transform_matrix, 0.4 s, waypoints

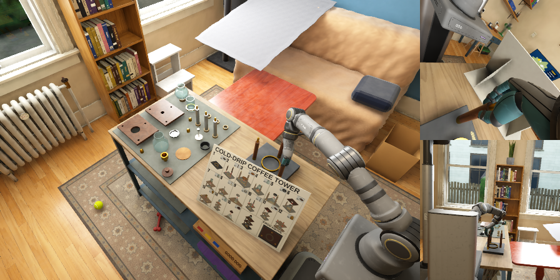R 505 -119 159, 0 0 -100, -41 91 0, 12, tips 13 24 104, 17 49 105, 4 50 105. Base. Camera 284 579 1063, 46 -47 -75, -72 -70 -1
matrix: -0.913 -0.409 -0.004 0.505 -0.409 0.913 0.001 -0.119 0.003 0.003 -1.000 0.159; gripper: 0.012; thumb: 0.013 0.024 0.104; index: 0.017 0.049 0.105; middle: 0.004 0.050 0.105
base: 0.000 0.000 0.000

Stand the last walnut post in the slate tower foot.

matrix: -0.912 -0.409 -0.004 0.504 -0.409 0.912 0.001 -0.118 0.003 0.003 -1.000 0.155; gripper: 0.000; thumb: 0.013 0.038 0.101; index: 0.017 0.042 0.103; middle: 0.004 0.042 0.102
base: 0.000 0.000 0.001
